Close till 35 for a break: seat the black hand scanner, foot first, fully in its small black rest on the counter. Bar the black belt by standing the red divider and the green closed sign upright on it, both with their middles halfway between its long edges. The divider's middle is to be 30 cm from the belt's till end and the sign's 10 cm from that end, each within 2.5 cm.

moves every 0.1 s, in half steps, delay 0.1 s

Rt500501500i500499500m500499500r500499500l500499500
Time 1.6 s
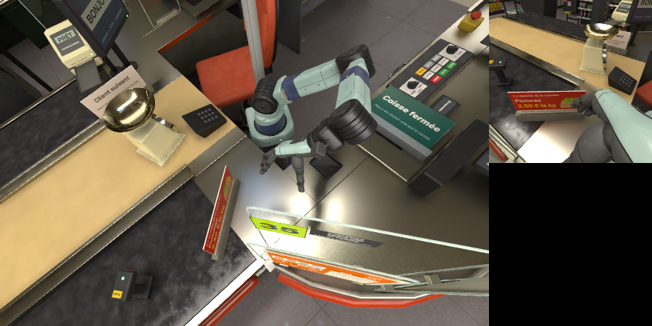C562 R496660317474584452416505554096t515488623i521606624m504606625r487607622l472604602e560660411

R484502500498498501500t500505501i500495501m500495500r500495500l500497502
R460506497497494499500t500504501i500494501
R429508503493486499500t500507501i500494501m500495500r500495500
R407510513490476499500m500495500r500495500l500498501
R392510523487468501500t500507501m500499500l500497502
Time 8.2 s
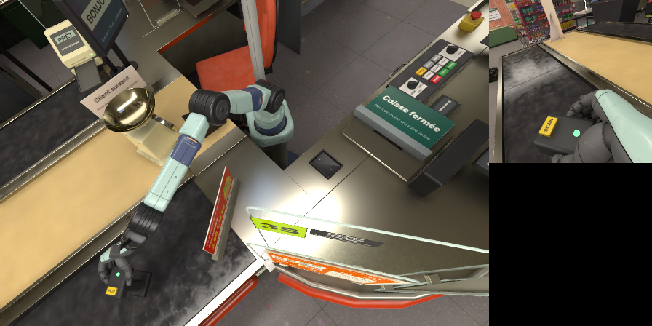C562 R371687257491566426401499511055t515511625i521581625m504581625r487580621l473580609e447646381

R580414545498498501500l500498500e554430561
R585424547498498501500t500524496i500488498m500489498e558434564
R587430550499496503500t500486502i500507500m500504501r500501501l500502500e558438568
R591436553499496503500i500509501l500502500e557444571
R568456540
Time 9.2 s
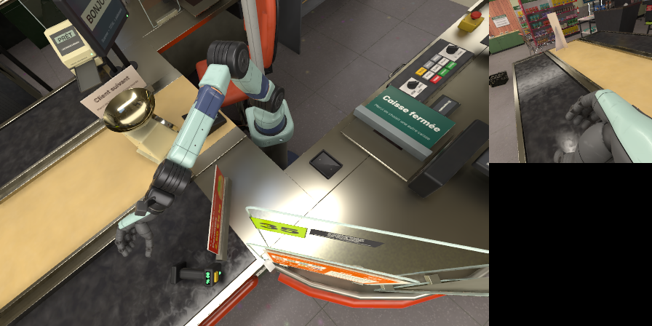C562 R397663272492565424400497509047t515516624i521578625m504578625r487579622l473580609e463628400

hold
hold
R506508499503494501500t500494500i500506500m500505500r500505500l500506500
R512514498508486502500
R514510497513478502500l500504500
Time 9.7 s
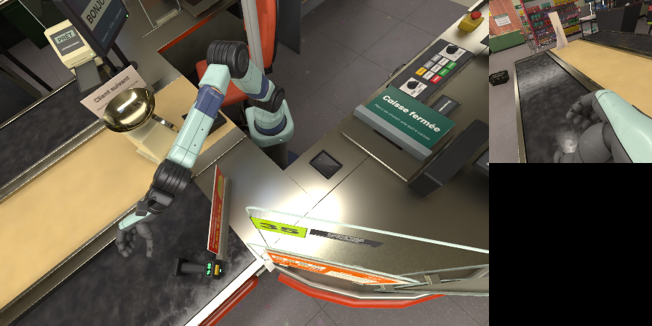C562 R398665272494566425400496505055t515512625i521582625m504582625r487582622l472585609e463628401

R510504497517474502500l500501500
R505498497520470503500r500501500
R505498497520466503500
R507496496518464504500
R506500494518462504500
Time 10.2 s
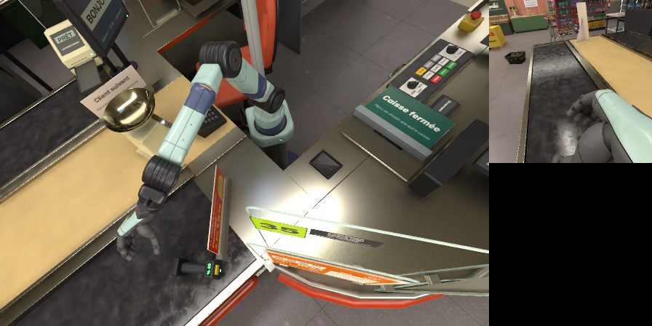C562 R400665272510577437402495479058t515510624i521583625m504583625r487584622l472586609e456630402

R507504492516462505500
R506510490516462505500
R509516488515462506500
R508522486515460506500
R512526484513460507500
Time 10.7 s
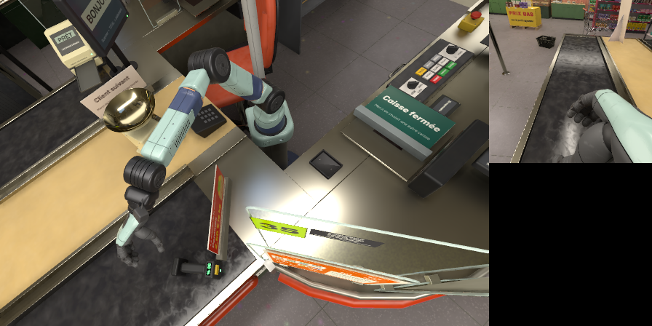C562 R403668270524585453414496449058t515510624i521583625m504583625r487584622l472586609e445635401

R512532484512460505500
R516536484510460506500e453536485
R515542485509460504500
R519544485507460505500
R522548486507460505500
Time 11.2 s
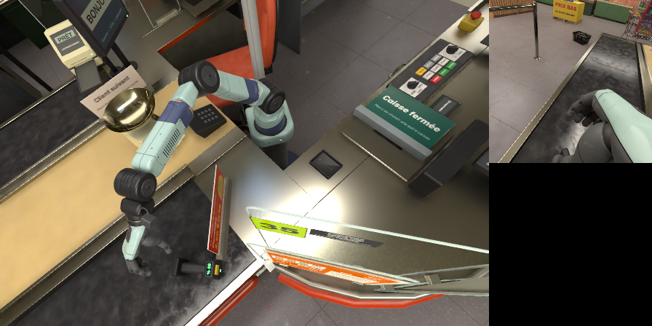C562 R407677267533590470435498424058t515510624i521583625m504583625r487584622l472586609e435643396

R527550487506460506500
R528554489506460506500
R530556493504460507500
R533558493504460507500
R534558495503460505500
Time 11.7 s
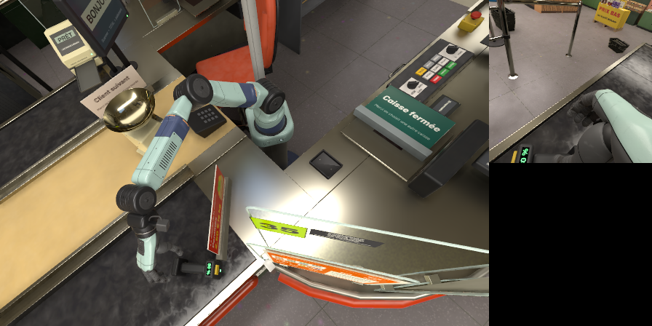C562 R414690265535593485464499407058t515510624i521583625m504583625r487584622l472586609e428652392

R533558498505462504500
R530558500502466504500
R528554501502472504500
R521552500501480502500e480528493
R516546500501486502500
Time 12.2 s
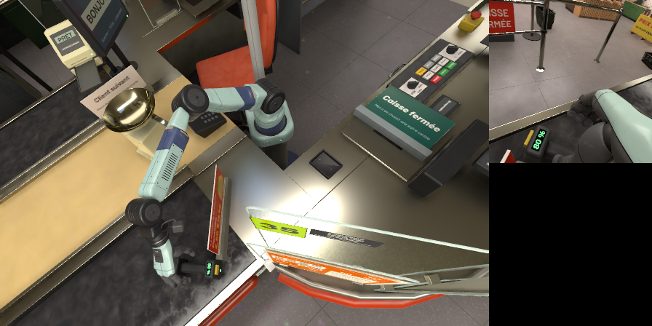C562 R421703266534594496489500401058t515510624i521583625m504583625r487584622l472586609e423659389

R507532501501492502500
hold
hold
hold
R497524499t500505500i500495500m500496500r500495500l500495500
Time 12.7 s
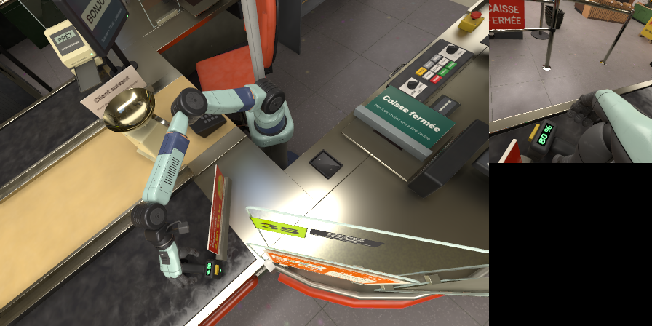C562 R422707266534594498493500400058t515510624i521583625m504583625r487584622l472586609e422661389

R496548500500498500500t501507500i500496500m500499500
R496566500t500504500i500496500m500496500
R498568501t500508499i500496500
R500562500t501517497i500490499m500494499
R500552500t500503500i500498500m500499500
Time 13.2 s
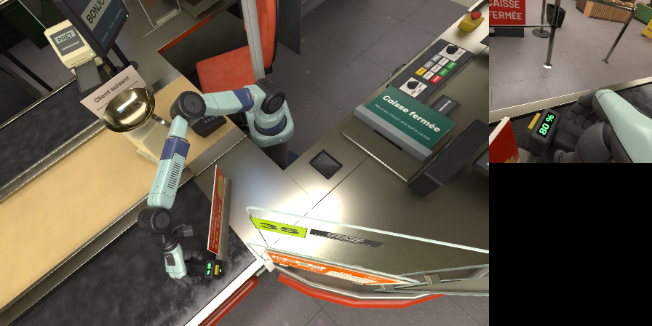C562 R421721266534594498493500400041t515521624i521576625m504578625r487579622l472581609e419665388

R500530500t500494501i500502501
R500514500t499489502i500505501m500502501
Rt500493500i500503500
Rt500498500
R500500500
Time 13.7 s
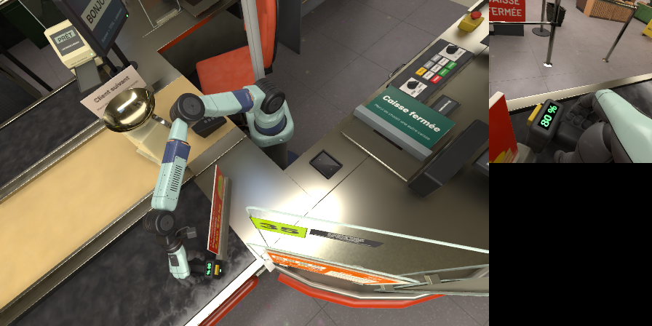C562 R421725266534594498493500400048t515515624i521578625m504579625r487579622l472581609e418666388

Rt500513500i500488500m500488500r500488500l500488500
hold
Rt500512500i500488500m500488500r500487500l500489500
Rt500500499i500499499m500500499r500495500
Rt501511496i500495498m500499498r500497499
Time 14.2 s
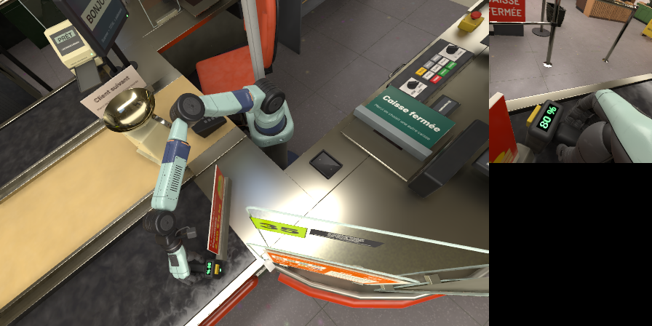C562 R421725266534594498493500400029t515524625i521568626m504568626r487567622l472568609e418666388

Rt502524492i500490497m500497498r500497499
Rt503529490i499486496m500494498r501496498
Rt503527491r501495498
R499486498t502528490i499483495m501491497l500497500
R499460494
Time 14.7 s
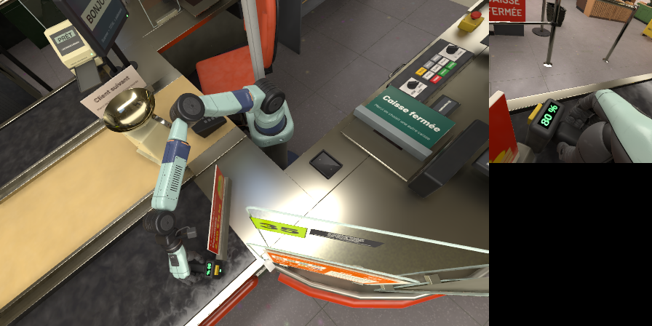C562 R421724266534594498493500400026t516527624i520569625m504568625r487567621l472567609e418666388

R497430490r500496499e511490491
R498408488m500492498l501498500
R499392489
R503380489498502501500
R509376495499504503500
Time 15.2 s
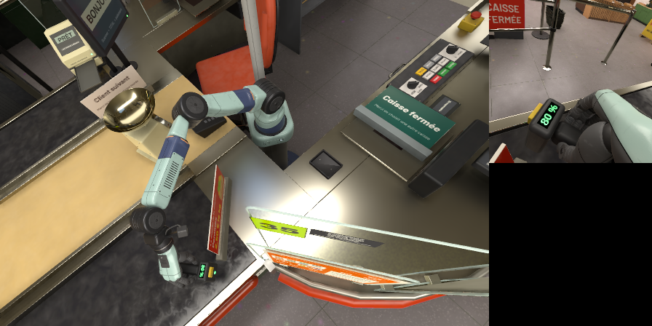C562 R421703263534594498493500400026t516527624i520568625m504568625r487567621l473565610e424662385

R514374501500504504500
R525378512500508504500
R537386525499510507500
R556402544497514511500e538420561
R575428561497518515500e544404592
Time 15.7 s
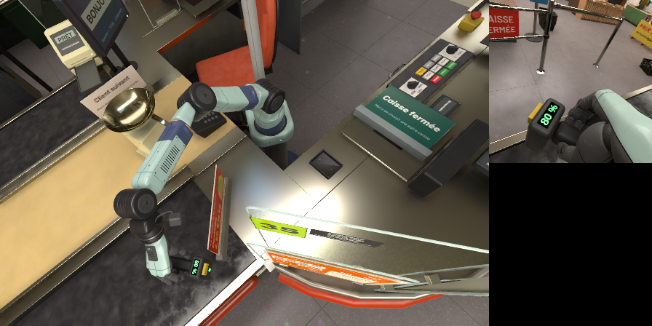C562 R428676267528596495486499401026t516527624i520568625m504568625r487567621l473565610e434649389

R585456576498520517500t500528490e560396609
R592482584499520519500e580400611
R592498588501518518500
R594506588501518518500
R593514586501516518500
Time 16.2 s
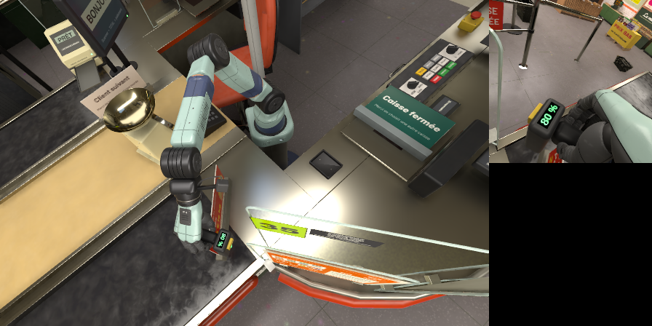C562 R448671286513599490471494404026t516527624i520568625m504568625r487567621l473565610e453627414

R594522583502512515500
R592530580502506512500
R592538575
R589548570503496501500t499528490l500499500
R586560565503492496500
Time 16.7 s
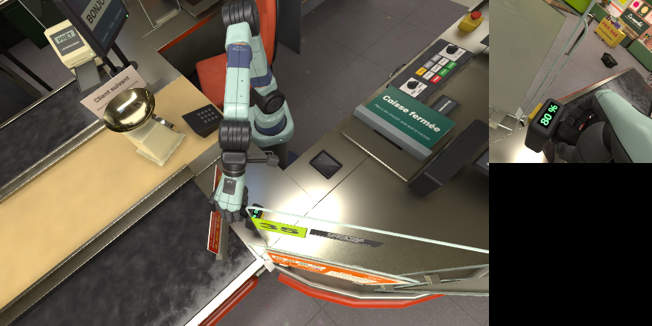C562 R470679305504599490467492406026t516527624i520568625m504568625r487567621l472565610e479619432

R583568559501486490500
R581574556501482486500
R575578550500480484500
R573584546501478481500
R571586541500478479500
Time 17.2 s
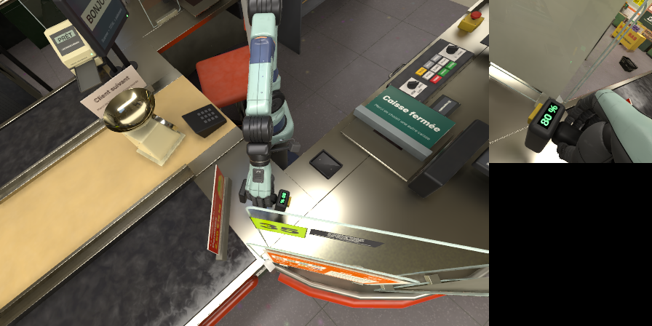C562 R489697318516598492480495402026t516527624i520568625m504568625r487567621l472566610e493619440

R564588538500478479500
R554584532501480481500
R544578526502482483500
R533568518499488487500t498528490m501492497
R523558513500492491500
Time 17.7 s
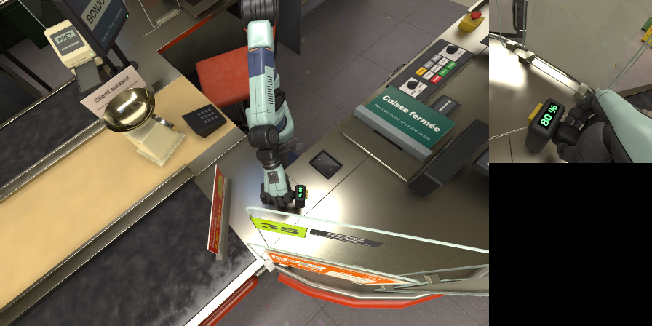C562 R502717325531595496495498400026t515527624i520568625m504568625r487567621l472566610e486618436

R513546507500496496500
R505532502
R501520502
R500510500
R500506500
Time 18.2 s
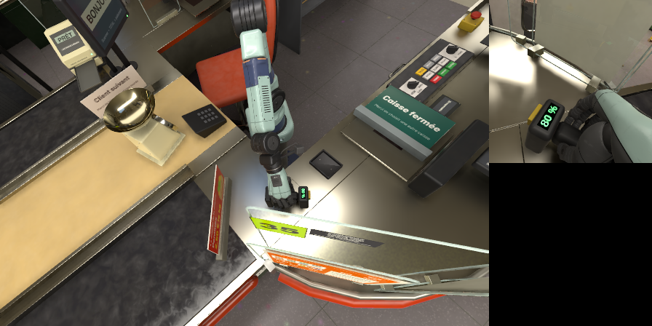C562 R504724326533594497496498400026t515526624i520568625m504568625r487567622l472566610e480619431

hold
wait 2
Rt499521493i500488497m500494498r501497499
R500496500t499507498i500496499m500498499r500499500l500499500
Rt500499500i500501500m500501500r500501500l500501500
R500496500t500497500i500503500m500503500r500503500l500504500
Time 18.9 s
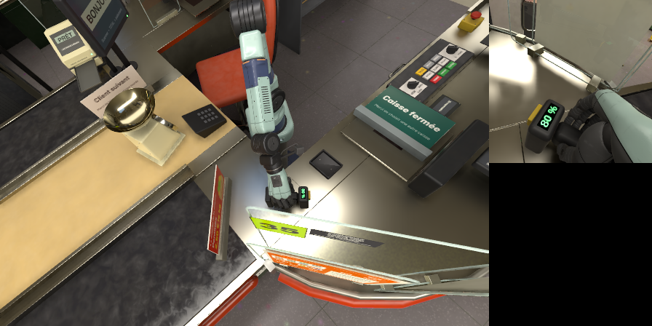C562 R504725326533594497496498400029t515525624i521568625m504568625r487567622l472566610e480619431

R500496500t500496500i500505500m500505500r500506500l500504500
R500492500t500483500i500518500m500515500r500513500l499520499
R500474500t500473500i500527500m500522501r500522501l500527497
R499450498500498500500m500522500r501519501l500522497
R496430493502492504500m500515500r500517499l502511497
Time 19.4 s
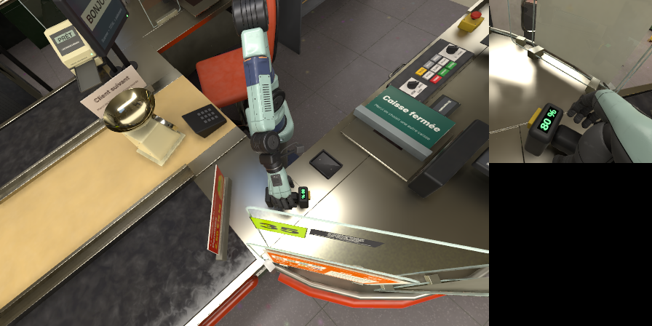C562 R504720326533594497497497400077t515501624i521594626m504590626r487589623l471593608e484618434

R492428486506486511500r500509499l501505498
R490446478509480520500
R490472474510476526500
R493494470512476530500
R496504472509478534500e451504452
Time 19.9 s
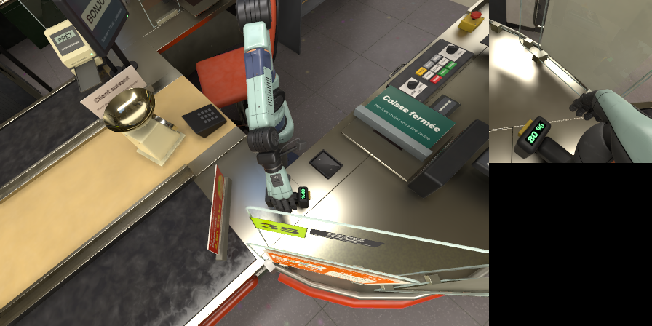C562 R502709322517598507512505401087t515496624i521598625m504597625r487598622l472598606e482618432

R502506478507484537500
R507504484506488540500
R516500491503494542500
R518498495501498543500
R523496501496502543500
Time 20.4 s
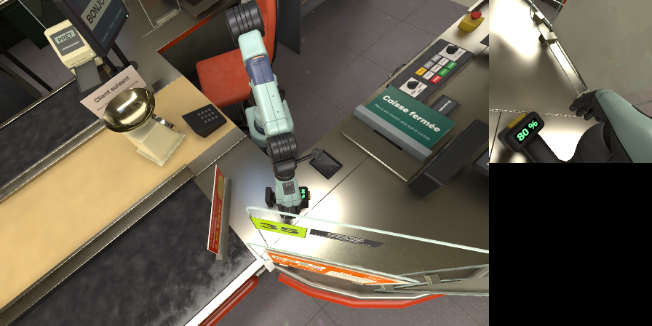C562 R502710319485598512517515403087t515496624i521598625m504597625r487598622l472598606e478619424

R525496504495504544500
R528492510492506543500
R531492510491508542500
R532494512490510540500
R533496514488510541500
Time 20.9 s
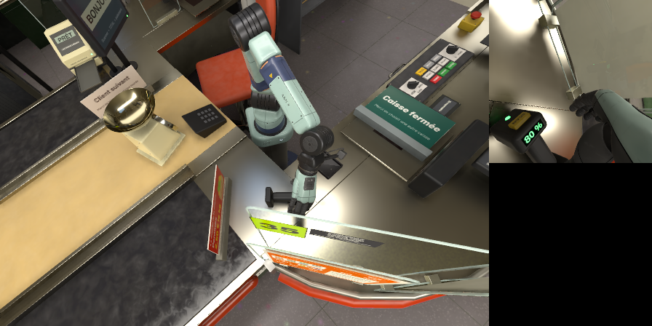C562 R508708320453588508507513401087t515496624i521598625m504597625r487598622l472598606e481620418

R532496517487508539500
R532500517488508536500
R529504516488508532500
R527510515488508527500
R521518513491506521500e516516450
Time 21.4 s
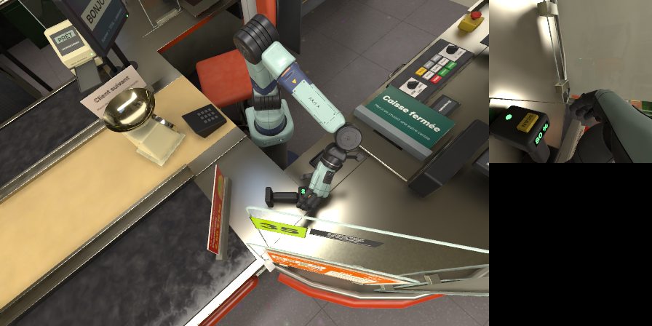C562 R514708324431572504497503400087t515496624i521598625m504597625r487598622l472598606e486623407

R515526510495504516500
R507520505
R504510503498500505500
hold
R500502500500500500500
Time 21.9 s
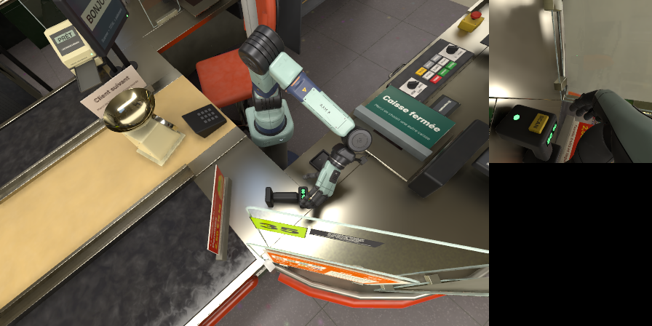C562 R516711325425567503496500400087t515496624i521598625m504597625r487598622l472598606e488625401

R499500498
R500512500t500505501i500497501m500499500r500495500l500496502
R500534500500502500500t501515502i500493501m500497500
R501556502t500506501i500497501m500499500
R500568500500502500500t501514501i500493501m500496500
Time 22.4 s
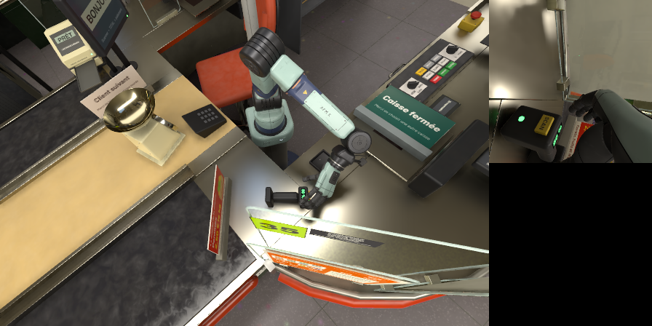C562 R516717325426567504495500400073t515505626i521593626m504595625r487593622l472594607e489626397

R501566502t500498500i500501500m500499500
R500560500t500509500i500495500m500496500
R500542500t500496499i500504499m500499500
R500522500t500508499i500498500m500496500
Rt500490499i500502499m500501500
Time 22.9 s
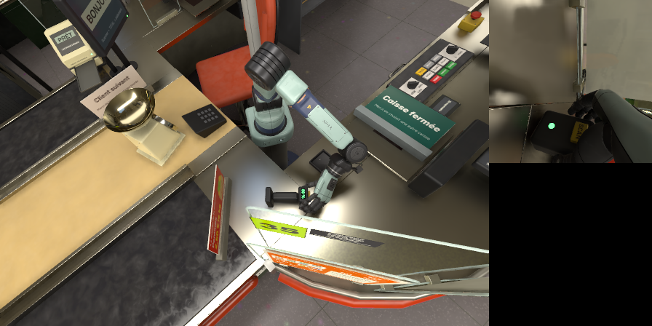C562 R516729326426567504494500400068t515509625i521592626m504592625r487593622l472594608e492630390

Rt500492499m500501500
Rt500490499
Rt500504500i500496500m500494500r500495500l500495502
Rt500512500i500488500m500488500r500489500l500489502
Ri500488500m500488500r500488500l500488501
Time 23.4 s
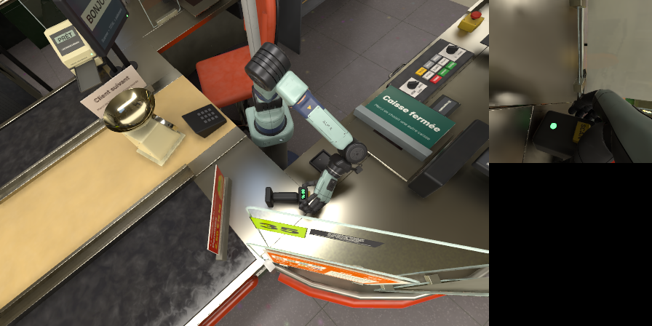C562 R516729326426567504494500400065t515507625i521587626m504587625r487588622l472589609e492630390

Rt500501500i501500500m500498500r500494500l500495500
Rt500507500i500498500m500499500r500497500l500499499
Rt501521497i500492499m500497499
Rt502533493i499483498m500492498r500495499l500499500
Rl500498501
Rt502532492i500480497m500487498l500496501
